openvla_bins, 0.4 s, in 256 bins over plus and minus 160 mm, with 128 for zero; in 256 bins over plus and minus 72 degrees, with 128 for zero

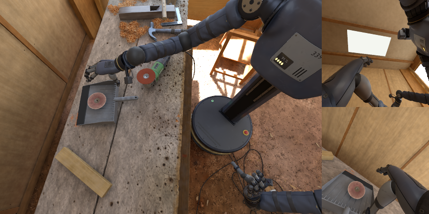R -268 -115 715, -39 42 82, -92 -14 -36, 96, tips 15 -21 118, 21 111 122, 4 115 121, -13 115 117, -28 110 98. L 308 226 580, -58 -81 6, -8 14 99, 96, tips 15 26 115, 21 -120 116, 4 -120 117, -12 -120 113, -28 -117 93. Camera 793, -1 -38 -92

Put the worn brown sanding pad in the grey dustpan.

141 122 122 128 121 130 255 128 128 128 128 128 128 128 128 128 128 128 128 128 128 128 128 128 128 128 128 128 255 128 128 128 128 128 128 128 128 128 128 128 128 128 128 128
